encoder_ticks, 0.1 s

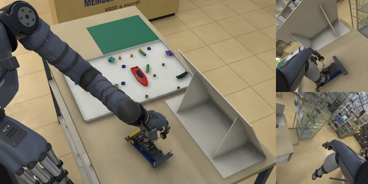R joints 112 52 -75 118 84 -97 65, 473 -190 468, 0 0 -100, 100 0 0, 96, tips 15 -12 123, 21 106 124, 4 106 125, -13 107 122, -28 104 102. L joints 31 19 -33 98 -6 -112 81, 551 242 99, -1 0 -100, -50 -87 1, 44, tips 14 -7 125, 14 -87 125, 6 -45 63, -10 -43 56, -22 -42 51. Torso joints 735. Base. Camera 789 -418 1010, -30 65 -70, 91 42 0
3326,2639,1196,3392,3000,940,2782,96,15,-12,123,21,106,124,4,106,125,-13,107,122,-28,104,102,2395,2270,1677,3160,1984,776,2970,44,14,-7,125,14,-87,125,6,-45,63,-10,-43,56,-22,-42,51,735,0,0,2048

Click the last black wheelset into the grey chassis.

3327,2639,1197,3392,3001,940,2784,96,15,-12,123,21,106,124,4,106,125,-13,107,122,-28,104,102,2413,2231,1666,3099,1954,782,3009,29,18,-49,116,19,-45,116,6,-45,63,-10,-42,56,-21,-42,51,735,0,0,2048
